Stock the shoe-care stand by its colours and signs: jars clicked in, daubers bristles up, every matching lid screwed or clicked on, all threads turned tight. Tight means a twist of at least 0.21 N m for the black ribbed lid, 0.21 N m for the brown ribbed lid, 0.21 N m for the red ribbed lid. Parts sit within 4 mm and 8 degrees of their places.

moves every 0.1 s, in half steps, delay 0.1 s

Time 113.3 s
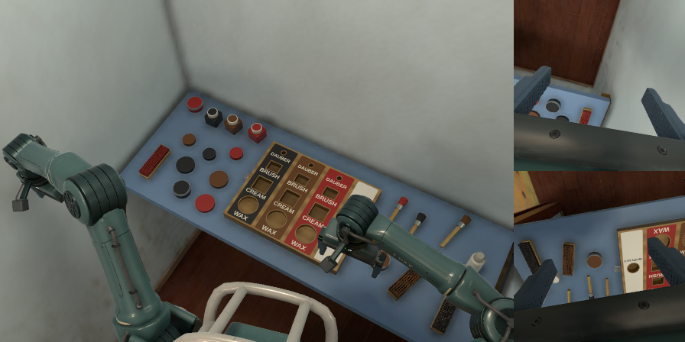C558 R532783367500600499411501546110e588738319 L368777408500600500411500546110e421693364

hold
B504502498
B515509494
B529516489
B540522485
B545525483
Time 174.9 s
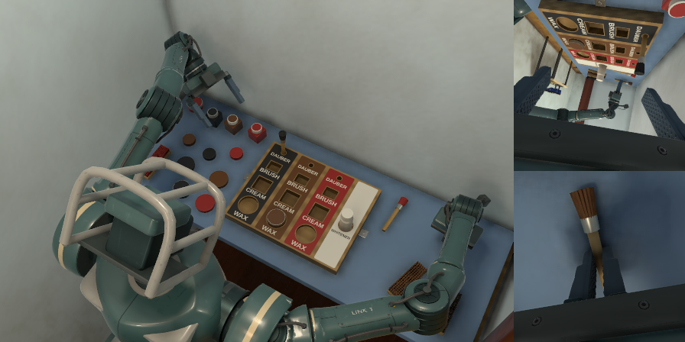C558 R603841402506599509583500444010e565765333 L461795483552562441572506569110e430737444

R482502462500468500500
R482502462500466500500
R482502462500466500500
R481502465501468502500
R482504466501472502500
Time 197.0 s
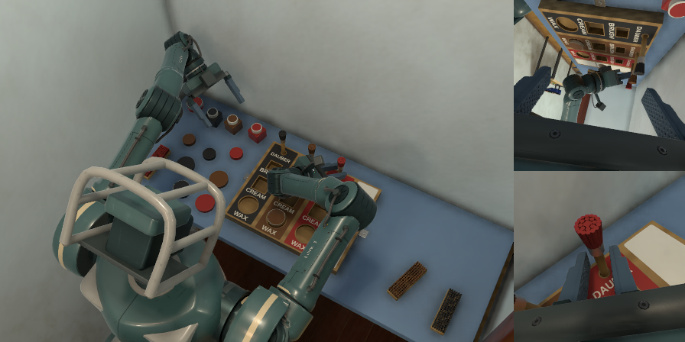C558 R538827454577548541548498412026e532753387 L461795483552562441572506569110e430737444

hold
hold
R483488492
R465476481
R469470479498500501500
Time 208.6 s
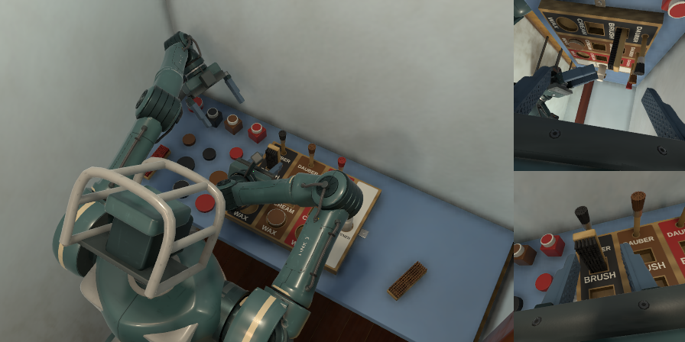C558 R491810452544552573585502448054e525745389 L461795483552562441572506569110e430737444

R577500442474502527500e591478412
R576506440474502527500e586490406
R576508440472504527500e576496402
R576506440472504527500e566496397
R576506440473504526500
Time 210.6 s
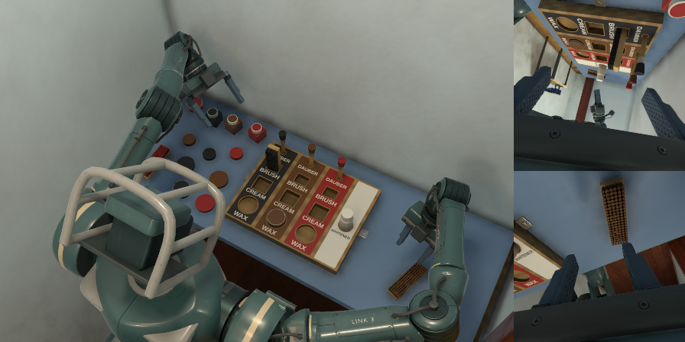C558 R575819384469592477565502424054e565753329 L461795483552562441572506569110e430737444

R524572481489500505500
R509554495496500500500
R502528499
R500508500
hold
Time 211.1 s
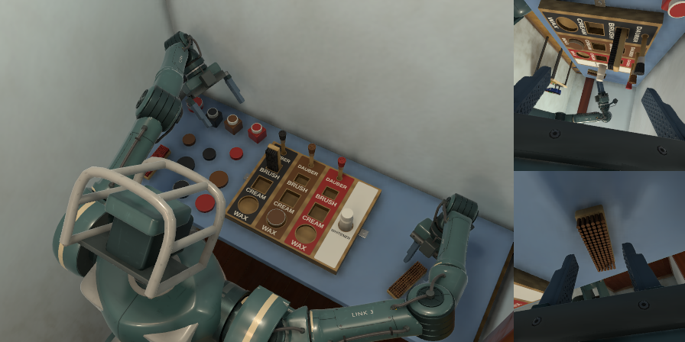C558 R578831382467590472564500423054e565758332 L461795483552562441572506569110e430737444

hold
hold
R500512500
R498524501
R498536501
R500542500
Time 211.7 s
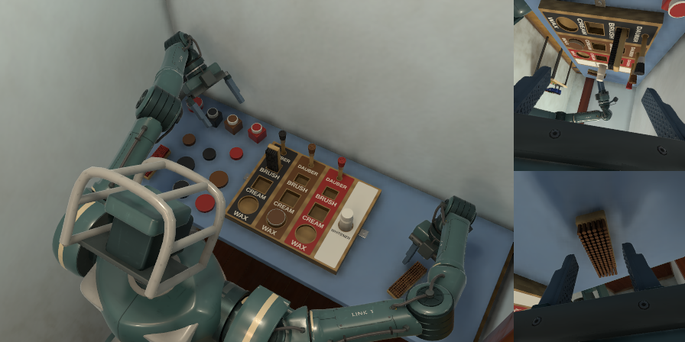C558 R578834382467590472564500423054e565759333 L461795483552562441572506569110e430737444

R499536498
R500524500
R500512500
R500504500
hold
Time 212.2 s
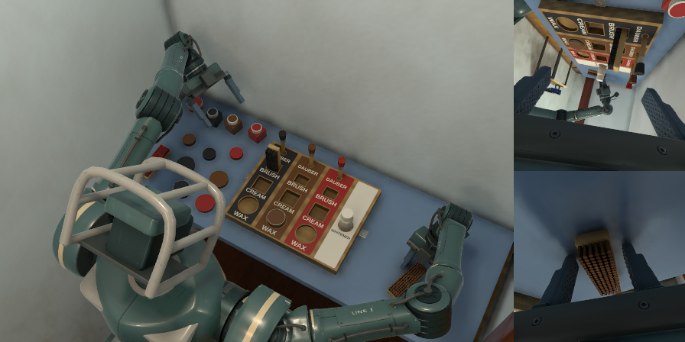C558 R578842382467590472564500423054e565763335 L461795483552562441572506569110e430737444

R500500500500498500467
hold
hold
hold
hold
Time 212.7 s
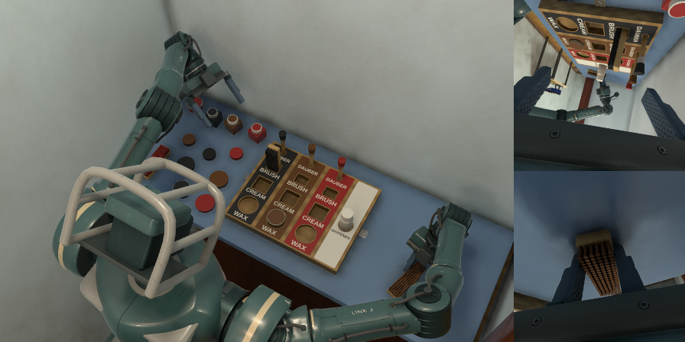C558 R578842382467590472565500424034e565763335 L461795483552562441572506569110e430737444

hold
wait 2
R500474500
R500446500
R500420500e499462482
R498402501
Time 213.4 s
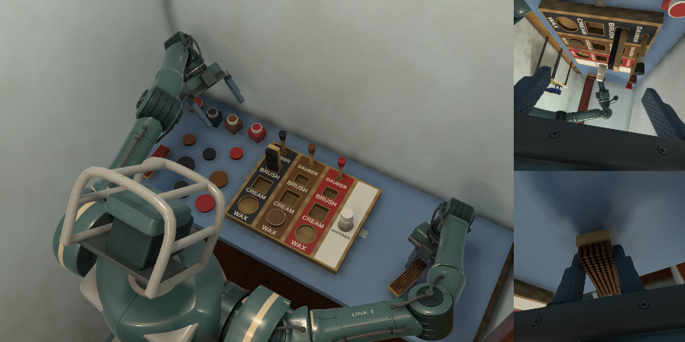C558 R578834382468590472565500424033e565761333 L461795483552562441572506569110e430737444

R494394509502500499500
R486396516507500496500
R474408530515498491500
R460424543522496487500
R451448553528496485500
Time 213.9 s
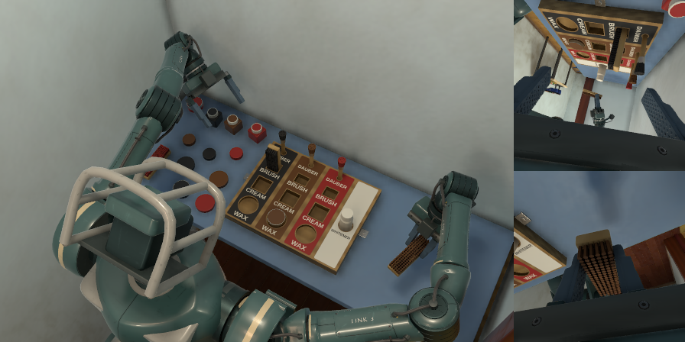C558 R572805388475595482566503425033e564749326 L461795483552562441572506569110e430737444

R446470561532496483500e496482482
R447484563532494480500e497484490
R446490561532494480500e497490495
R446490561531494481500
R446490561530494480500
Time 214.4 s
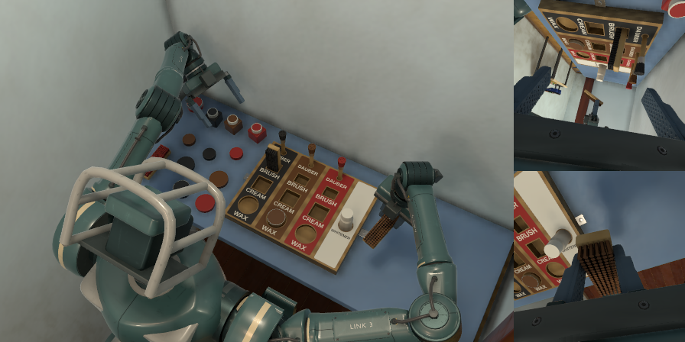C558 R557800405493599511572512431033e563745324 L461795483552562441572506569110e430737444

R446488561531494479500
R446488561531494479500
R447488560529496478500
R447486560528496476500e490474537
R446486561528496476500
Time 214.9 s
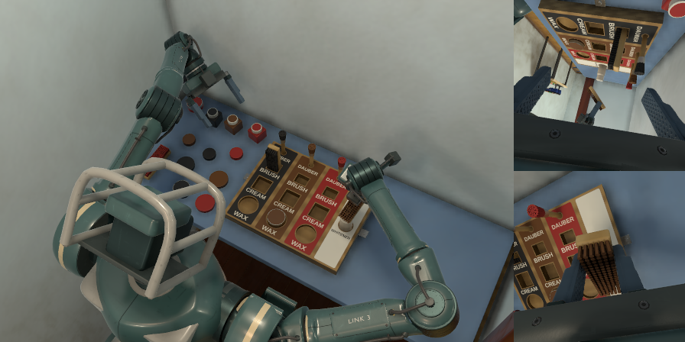C558 R542797422513592538578514439033e562741331 L461795483552562441572506569110e430737444

R447486560528496476500
R446486558528496476500
R446484558527496474500
R446484558528496473500e470478570
R446484558528496473500
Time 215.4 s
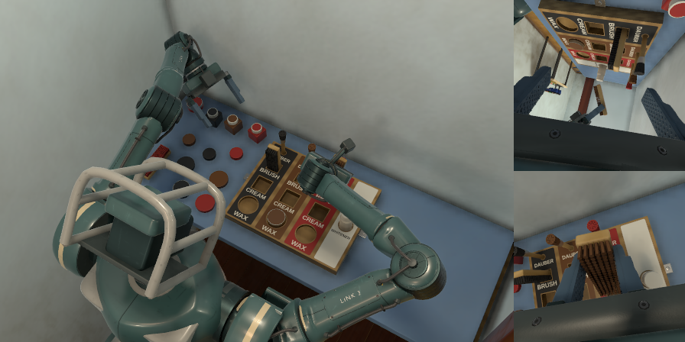C558 R527793438532573561583509445033e556735348 L461795483552562441572506569110e430737444

R446488558526498473500
R445498557526498473500
R451524553525498476500e451518588
R455554546521500478500e451536588
R469578530514500484500e461554575
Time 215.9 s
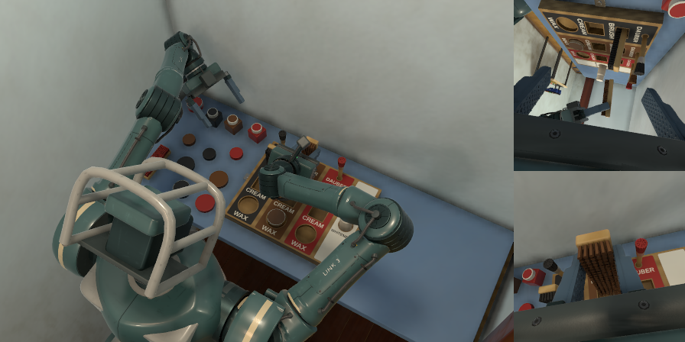C558 R514797453546547575585501448033e543738372 L461795483552562441572506569110e430737444

R483590515509500492500e476558552
R494578506
R498556501
R499528498
R502508499
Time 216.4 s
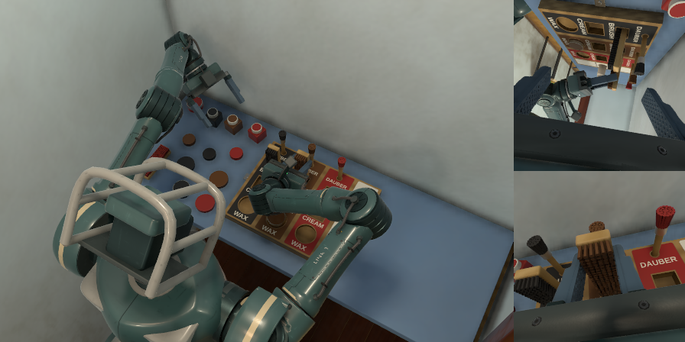C558 R511815455547543577585500448033e539750381 L461795483552562441572506569110e430737444

hold
hold
R500510500499498498500
R499520498
R498526497
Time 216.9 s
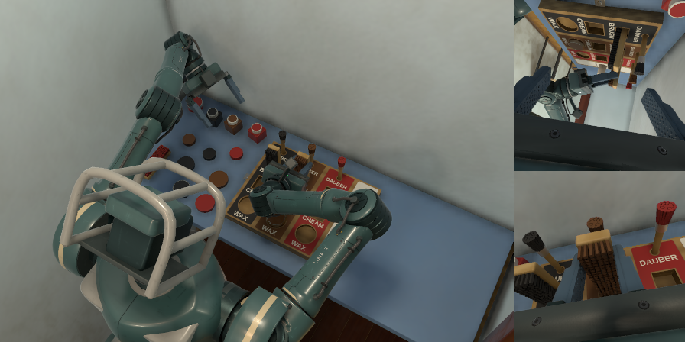C558 R511817455547543577586499449033e539751381 L461795483552562441572506569110e430737444

R498528497
R498522497
R499514498
R499508498498500501500
hold
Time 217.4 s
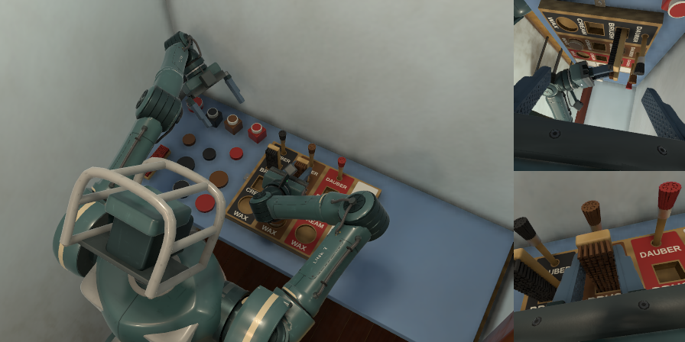C558 R511821455547542578586499449033e539755382 L461795483552562441572506569110e430737444

hold
R499504498498500501515
hold
hold
hold
hold
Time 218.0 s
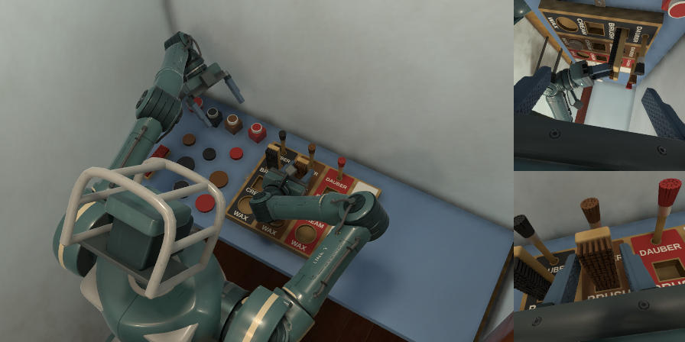C558 R511822454547543577586499448048e539755382 L461795483552562441572506569110e430737444

hold
R489490481e496486500 L492496507503500505500
R477478462 L485492514510498513500
R473470456 L477486521517496520500
R481466458 L473482528520494525500
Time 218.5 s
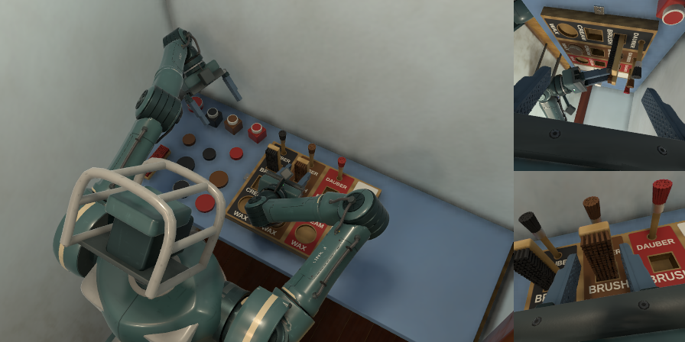C558 R507818448547543577586499449048e539752381 L458793486547571447570507571110e431735442

R510466463499500503500 L469484530521494527500
R541464468498498504540e544460445 L469482533523492526500
R568466461497496507540e560458417 L469480530523492526500
R584472454497496507540e572466391 L469482530523492526500
R591478449496496509540 L468482531523492526500
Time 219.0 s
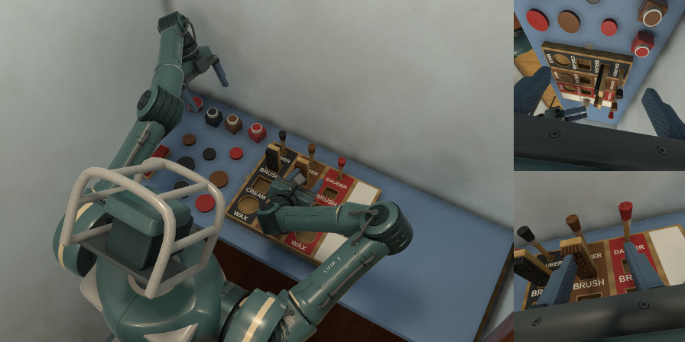C558 R520809437543546578587502451067e551743363 L449788494530590467563508577110e433731438

R590482448496496509540e569514355 L468480531523492526500
R589482446498494508534e562544336 L468478531526492527500
R590482448498494508500e543560331 L469478533524492525500
R593486448495496508500e519564343 L469478533524492525500
R587494450495496508500e501560359 L469480530523492523500
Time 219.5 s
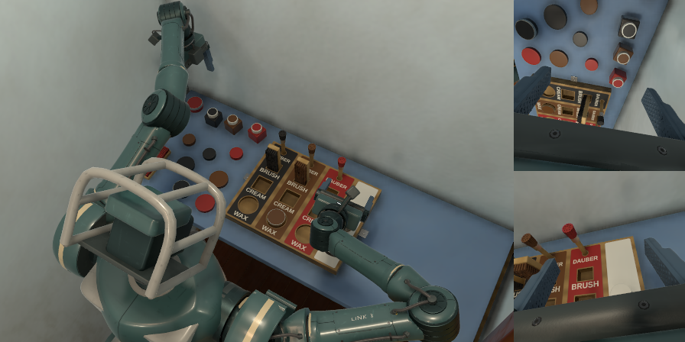C558 R541804424535552578589508455108e564750328 L441783502510599488556504583110e436730434

R568506461 L477484523519494516500
R545516475499498503500 L484488517513496511500
R520514490 L489496509506498506500
L497500502
hold
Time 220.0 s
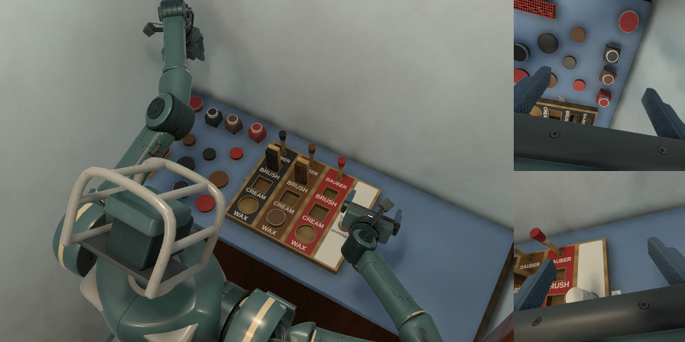C558 R554806417531554578590511457110e563760305 L436780507499600501552500585110e439730432

R500500500
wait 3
Re501516497
Re501526495
Re501526495
Re500524496 Le500498500
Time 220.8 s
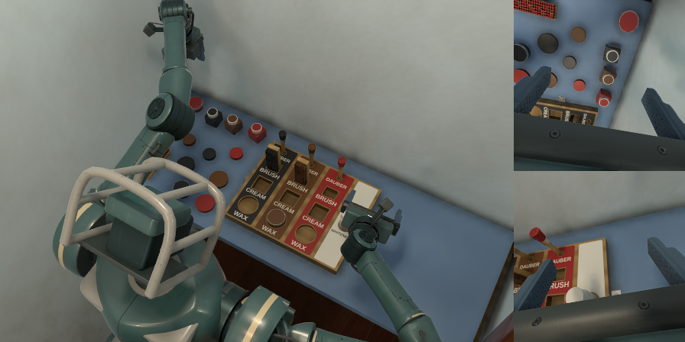C558 R554806417531554578589511457110e563764305 L436780507499600501552500585110e439730432

Re500524496 Le500498500
Re498522497
Re498522497
R500500500e496524498
Re496524498
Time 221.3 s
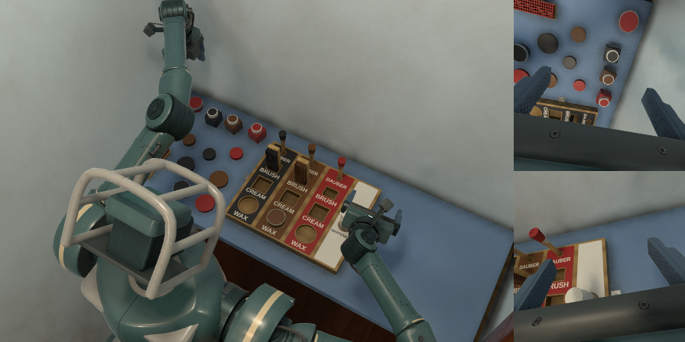C558 R554806417531554578590511457110e563771304 L436780507499600501552500585110e439730432

Re497520499
Re497522499
Re496528500
Re495530499
Re495528499
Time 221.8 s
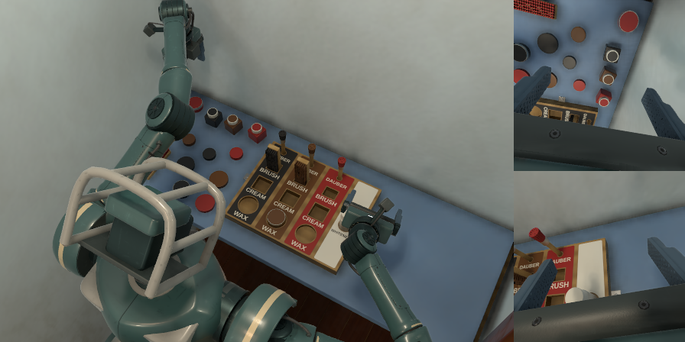C558 R554806417531554578590511457110e562777303 L436780507499600501552500585110e439729432

R500500500e494528501
R500500500500502500500e494534501
Re491540501
R500500500e488544503
Re486548504
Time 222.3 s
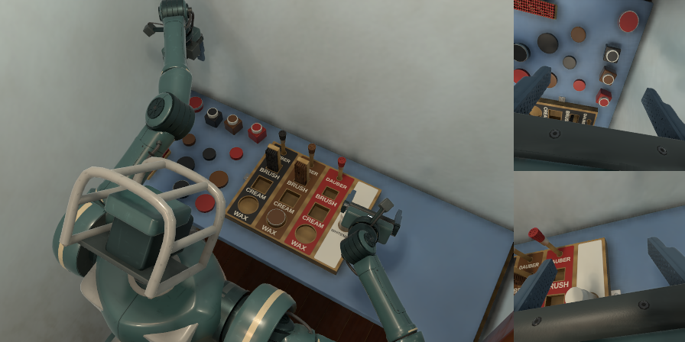C558 R554806417531554578589511456110e560787303 L436780507499600501552500585110e439729432

Re483554506
Re477560509
Re472566512
R502502499e467570515
Re461572521
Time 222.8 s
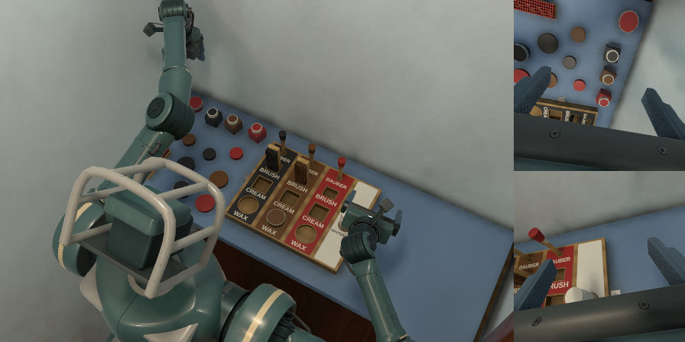C558 R554806417531554578589511457110e553804306 L436780507499600501552500585110e439729432

Re457574529
Re451572535
R500500500e454558532
Re474530518
hold
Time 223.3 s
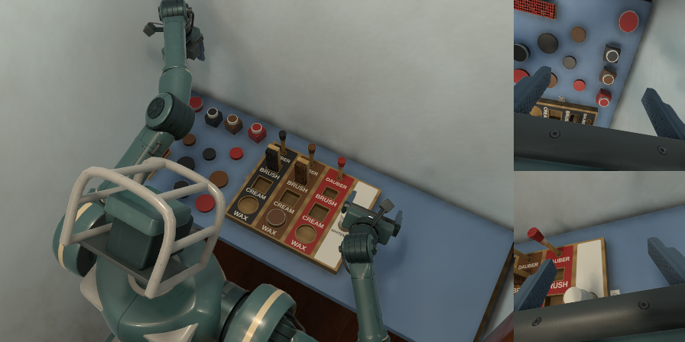C558 R554806417531554578589511457110e542820313 L436780507499600501552500585110e439729432

R500500500
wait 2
Re492510510
R500500500498500501500e474528523
Re460538531
Re455540534
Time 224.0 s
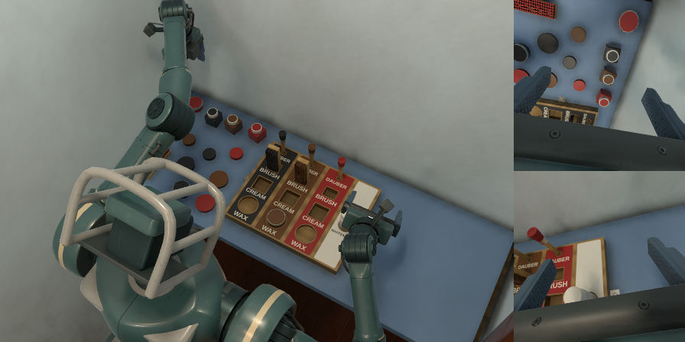C558 R554806417531554578589511457110e537825317 L436780507499600501552500585110e439729432

R500502500e455538537
R500502500e455534537
Re469520526
hold
hold
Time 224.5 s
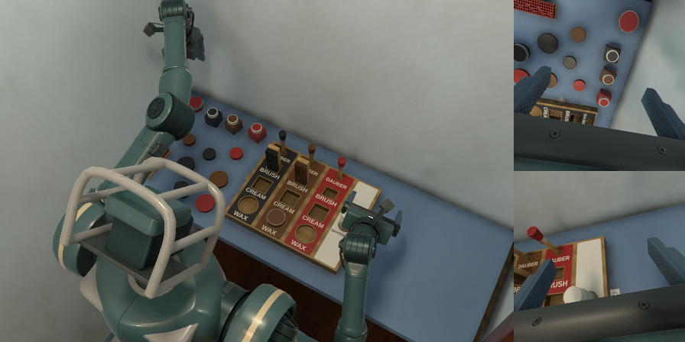C558 R554806417531555578589511457110e528832324 L436780507499600501552500585110e439729432

hold
hold
B497497500
B490492500
B482486500
B473479500
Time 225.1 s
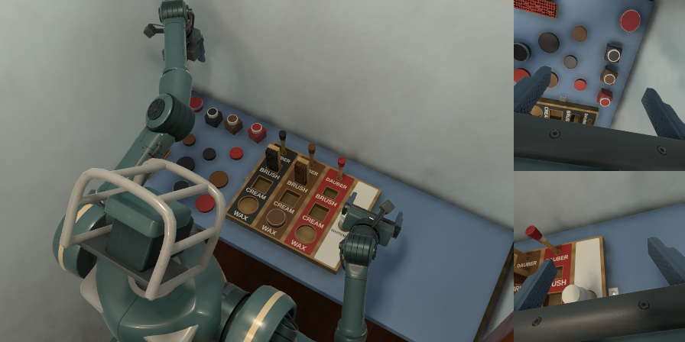C558 R555806413531555578589511456110e529832319 L437780504499600501552500585110e440729427

B467474500
B462470500
B459467500
B458467500
B458468500
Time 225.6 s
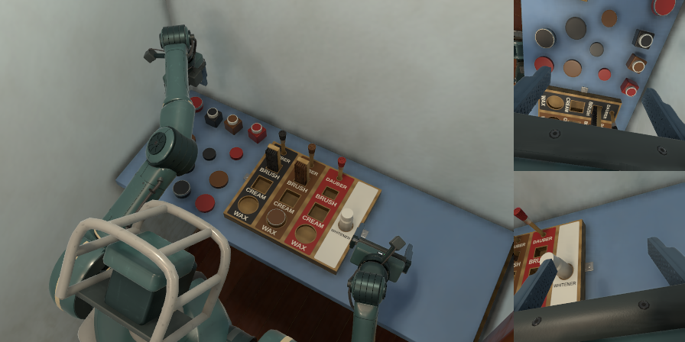C558 R558806388531554578589511456110e532832293 L440780478499600501552500585110e443729400

B461470499
B466473499
B472477500
B479483500
B487490500
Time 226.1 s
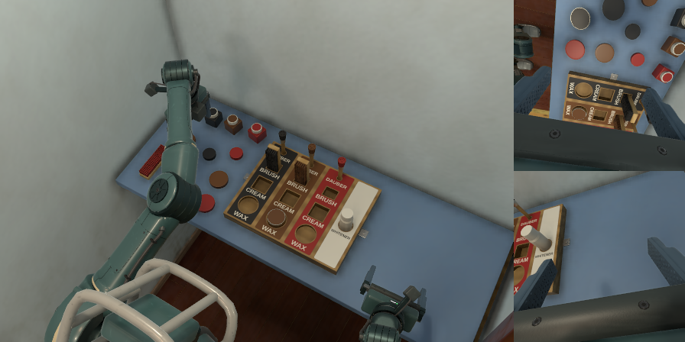C558 R561806363531554578589511456110e535832270 L443780454499600501552500585110e446729378

hold
hold
hold
hold
hold
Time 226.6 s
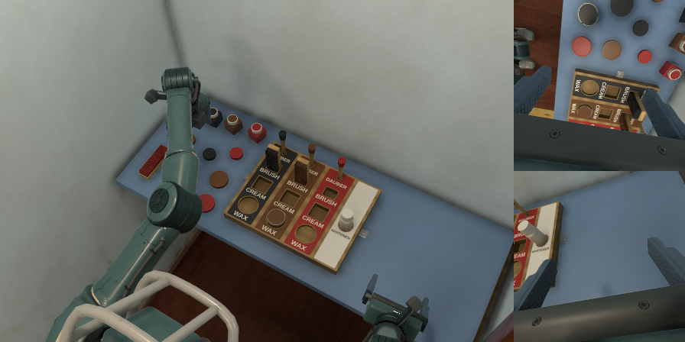C558 R561806361531555578589511456110e535832269 L444780452499600501552500585110e446729376

hold
hold
L498500504501500502500
L489506513506498506500
L476514529514496512500
L461518547522494521500
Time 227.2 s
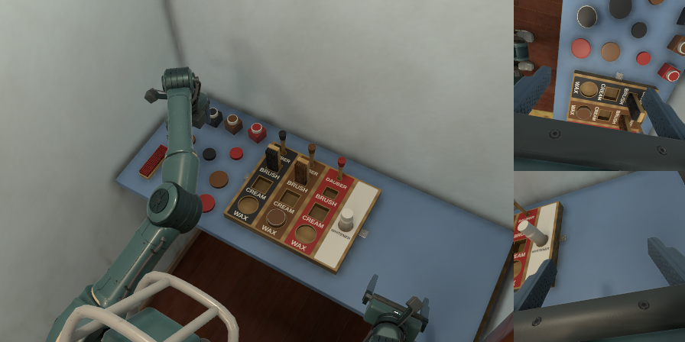C558 R561806361531554578589511456110e535832269 L442781454496600504551499586110e447731377

L449516566529494529500
L439512581538496535500
L435502589545500543500
L438488594550506547500
L448474595553512549500
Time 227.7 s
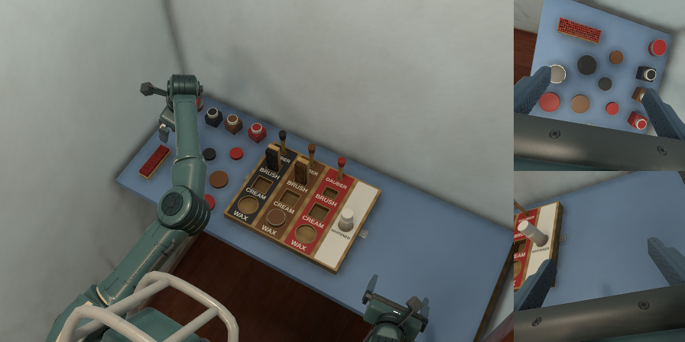C558 R561806361531554578589511456110e535832269 L426784474465586536552486584110e450743380

L465460592555518551500
L489450586552524550500
L514448576546530549500
L536452563541534545500e512552497
L549458550536534539500e510544497
